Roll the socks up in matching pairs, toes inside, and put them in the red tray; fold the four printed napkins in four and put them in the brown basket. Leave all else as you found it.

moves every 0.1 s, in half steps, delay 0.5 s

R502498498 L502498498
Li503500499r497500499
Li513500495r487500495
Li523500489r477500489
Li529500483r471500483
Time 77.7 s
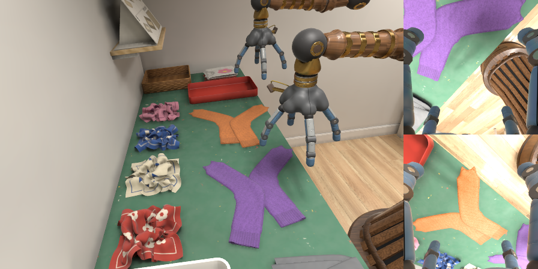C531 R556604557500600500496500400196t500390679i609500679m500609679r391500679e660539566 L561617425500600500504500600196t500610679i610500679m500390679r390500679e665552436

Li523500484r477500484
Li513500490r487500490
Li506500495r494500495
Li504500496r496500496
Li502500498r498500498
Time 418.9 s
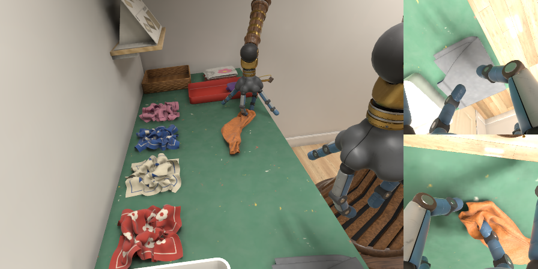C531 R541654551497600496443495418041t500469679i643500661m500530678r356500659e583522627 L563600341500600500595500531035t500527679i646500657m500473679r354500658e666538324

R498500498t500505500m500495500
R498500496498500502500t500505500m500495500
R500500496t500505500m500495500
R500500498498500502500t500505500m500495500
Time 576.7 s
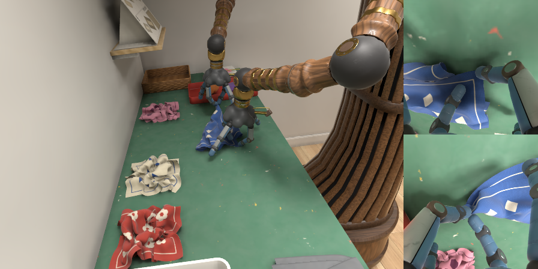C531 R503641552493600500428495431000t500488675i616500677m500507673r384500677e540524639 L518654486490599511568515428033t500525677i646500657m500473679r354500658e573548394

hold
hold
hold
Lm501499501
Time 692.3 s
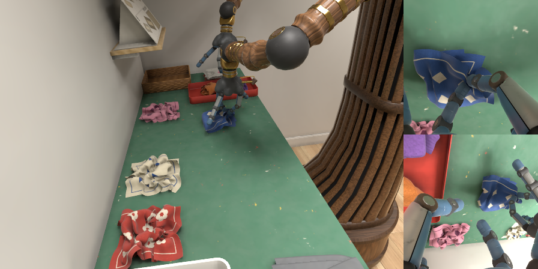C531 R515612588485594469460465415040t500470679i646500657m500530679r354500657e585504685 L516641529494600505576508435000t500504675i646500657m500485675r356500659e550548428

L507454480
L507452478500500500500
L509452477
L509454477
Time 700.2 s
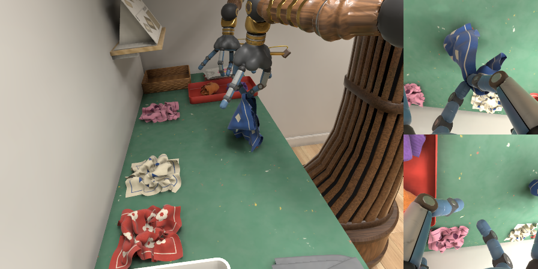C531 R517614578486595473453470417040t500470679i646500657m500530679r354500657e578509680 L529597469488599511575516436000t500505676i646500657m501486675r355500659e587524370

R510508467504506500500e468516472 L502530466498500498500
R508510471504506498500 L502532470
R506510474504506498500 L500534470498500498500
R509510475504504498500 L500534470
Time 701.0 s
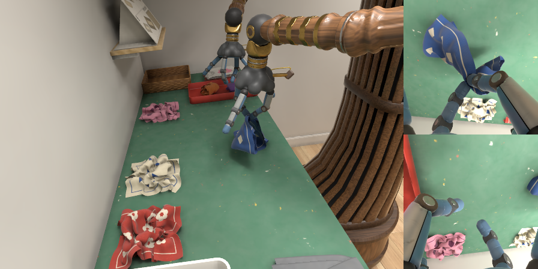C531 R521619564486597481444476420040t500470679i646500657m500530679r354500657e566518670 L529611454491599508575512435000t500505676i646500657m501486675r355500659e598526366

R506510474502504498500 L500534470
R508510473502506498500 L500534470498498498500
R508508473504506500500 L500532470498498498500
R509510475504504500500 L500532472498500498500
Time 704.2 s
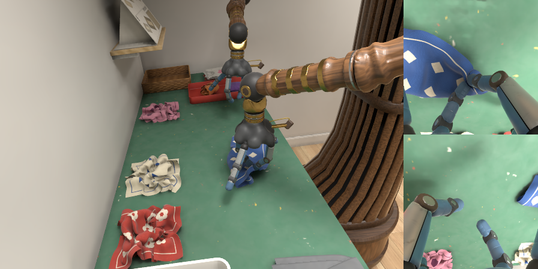C531 R524630538491599490436487424040t500470679i646500657m500530679r354500657e547534643 L528644429500600500576500435000t500505676i646500657m501486675r355500659e601533367

R519512445502492498500 L502496502500512500500
R519512443502492498500 L502498502500512500500
R518512443502492500500 L502498502500510500500
R518512443502492500500e484510433 L502498502500510500500
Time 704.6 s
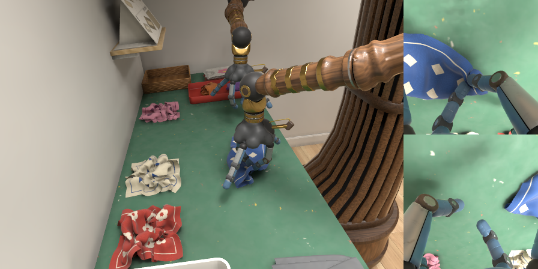C531 R528633524493599492440490420039t500471679i646500657m500530679r354500657e541538629 L527644429500600500570500429000t500505676i646500657m501486675r355500659e600531367

R518512443502494498500e486508433 L502498502500510500500
R520512443502494498500e490510433 L502498502500510500500
R520514443502492498500 L502498502500510500500
R519512443502492500500 L502498502500510500500
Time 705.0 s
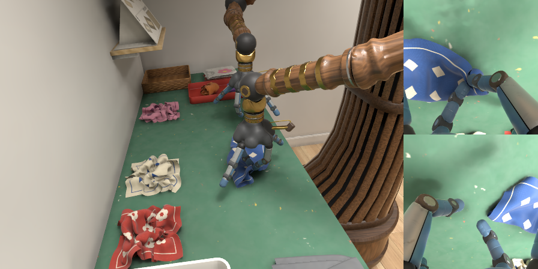C531 R532636511496600494445492417039t500471679i646500657m500530679r354500657e537542615 L528644429500600500564500423000t500505676i646500657m501486675r355500659e599530367

R519512443502492500500 L502498502500510502500
R519514447502494498500 L502496502500510502500
R514518459500496500500 L502496502498506500500
R506524474e502508466
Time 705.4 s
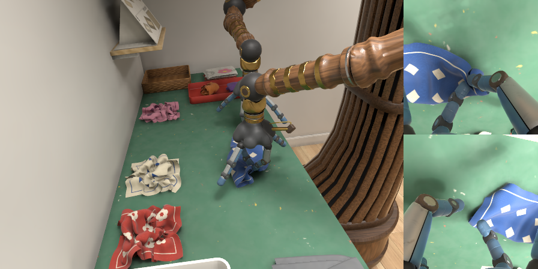C531 R536640498498600496449495414039t500471679i646500657m500530679r354500657e535544600 L528644429500600500557500418000t500505676i646500657m501486675r355500659e598529366

R503526482 L500498504500500500500
R503526482
R503526480
R505526480
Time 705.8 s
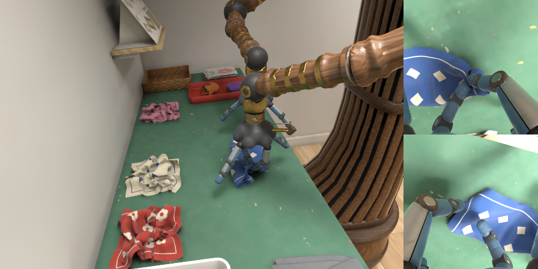C531 R539643486499600498454498411039t500471679i646500657m500530679r354500657e535546587 L528643429500600500551500414000t500505676i646500657m501486675r355500659e598528366

R503518490
R502510498
R502508502 L502498502
R502508502
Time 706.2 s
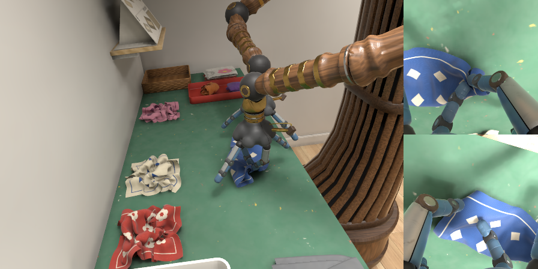C531 R540649481499600498454498411039t500471679i646500657m500530679r354500657e536549581 L527643429500600500551500414000t500505676i646500657m501486675r355500659e598528366

R502508502
R502506502
hold
hold
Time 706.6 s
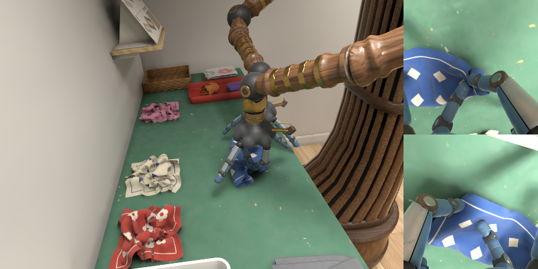C531 R540653478499600498454498411039t500471679i646500657m500530679r354500657e537551579 L528643429500600500551500414000t500505676i646500657m501486675r355500659e598528366

hold
hold
hold
Rt500507501m501499500
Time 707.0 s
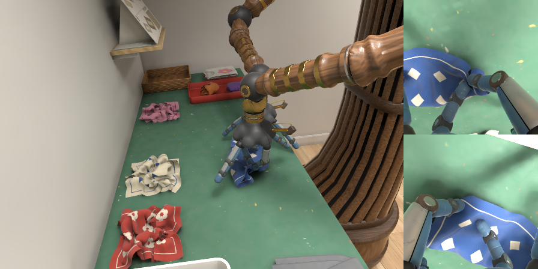C531 R540655478499600498454497411039t500471679i646500657m500530679r354500657e538551579 L528644429500600500551500414000t500505676i646500657m501486675r355500659e598528366

hold
Rt500508501
R500504500t500508500
Rt500508500
Rt500508500
Rt500511498
Rt500514496
Rt500513495
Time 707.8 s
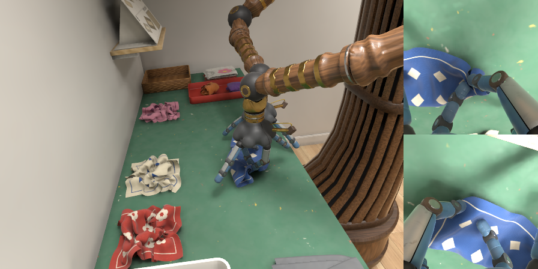C531 R540654479499600498454498411034t500476681i646500657m500529679r354500657e538551579 L528643429500600500551500414000t500505676i646500657m501486675r355500659e598528366

Rt500508496
hold
Rm500501500
hold
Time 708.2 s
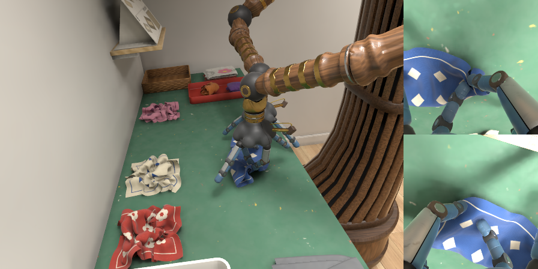C531 R540654479499600499454499411026t500483682i646500657m500529679r354500657e537551578 L528644429500600500551500414000t500505676i646500657m501486675r355500659e598528366

hold
Rt500507496m500495500
Rm500491497
Rm500491496
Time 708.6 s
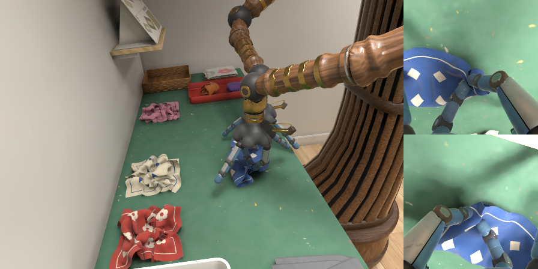C531 R540655478499600498454497411016t500492678i646500657m500528678r354500657e538552579 L528644429500600500551500414000t500505676i646500657m501486675r355500659e598528366

Rm500490495
Rm499491497
Rm499492497 Lm499510494
Rm499492497
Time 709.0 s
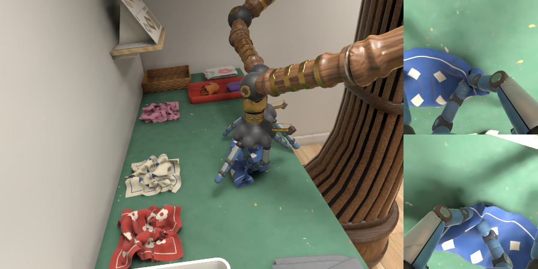C531 R540655478498600497454497411012t500495676i646500657m500527679r354500657e538552579 L528643429500600500551500414000t500505676i646500657m501486675r355500659e598528366

Rm499491496
hold
Rm499491495
Rm499490495
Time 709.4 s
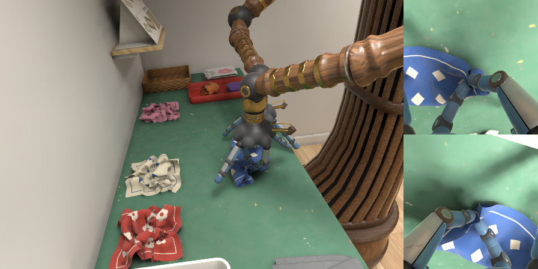C531 R540655478499600498454497411002t500497675i646500657m501519676r354500657e538552579 L528643429500600500551500414000t500505676i646500657m501486675r355500659e598528366

hold
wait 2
R502500504m499490495
hold
hold
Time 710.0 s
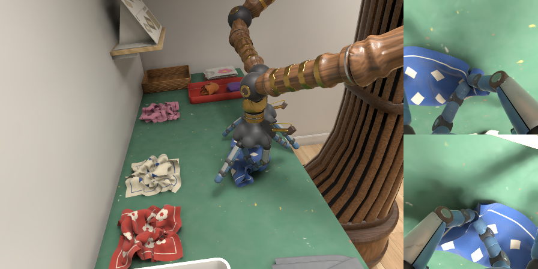C531 R540655478499600498454497411001t500496676i646500657m501517676r354500657e538552579 L528644429500600500551500414000t500505676i646500657m501486675r355500659e598528366

Rm499490494
hold
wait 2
R500488506 L504494502
R498476508502498498500e490484501 L506488502
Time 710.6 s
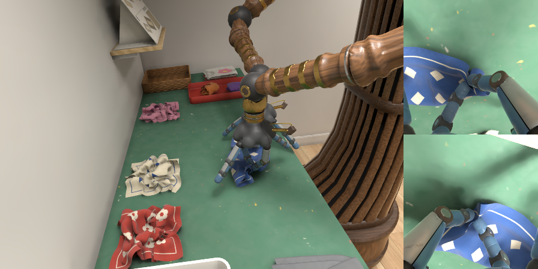C531 R540655478499600498454497411001t500496676i646500657m501516676r354500657e538552579 L528644429500600500551500414000t500505676i646500657m501486675r355500659e598528366

R498470506e488480499 L506486502500498500500
R498470506502498500500 L506486502
R497470508 L506488504500498500500
R497470508502498500500 L506488504
R498472508 L506486504500498500500
R497472508 L506486502
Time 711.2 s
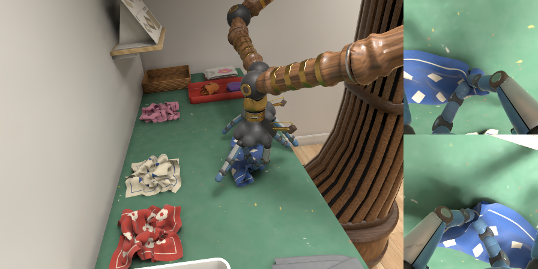C531 R540651479499600498455498411001t500496676i646500657m501516675r354500657e536549580 L528642429500600500551500414000t500505676i646500657m501486675r355500659e598527366

R497470508502498498500 L506488502
R498472506 L506488502500498500500
R500484504
L502496502
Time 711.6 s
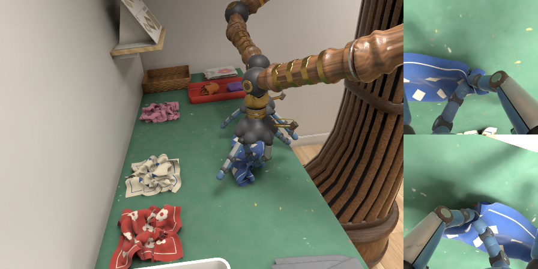C531 R539645481499600499456499410001t500496676i646500657m501516675r354500657e534546582 L529639430500600500553500415000t500505676i646500657m501486675r355500659e599526365

hold
L502498502
hold
hold
